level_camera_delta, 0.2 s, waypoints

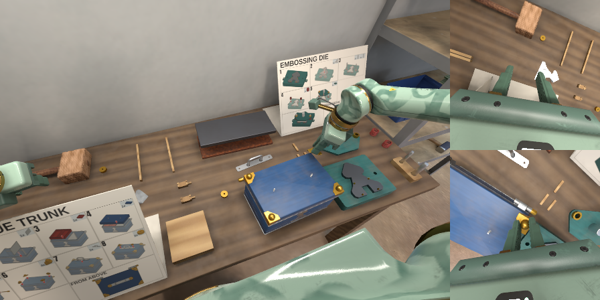R 292 524 427, -16 98 8, 40 -1 92, 16. L -446 430 236, -21 87 44, 90 0 44, 44. Base. Camera 1501, 0 78 62, 100 0 0

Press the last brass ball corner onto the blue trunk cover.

R493510502501500500484 L500500500 B500500500
